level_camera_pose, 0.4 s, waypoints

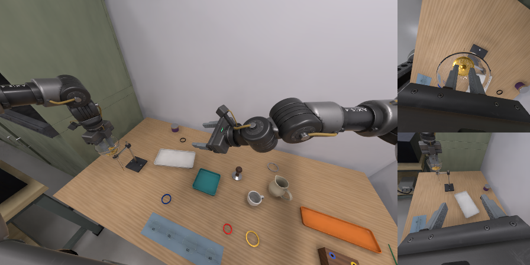R 9 329 360, -70 48 53, 43 -30 85, 80. L -424 467 424, 0 100 1, 16 -1 99, 24. Head 9 41. Camera 712, 0 66 75, 100 0 0
R502582340430548553543470585080 L394617356500600501516499599024 E500500

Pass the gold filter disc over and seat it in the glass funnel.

L395602353493598519517483597064
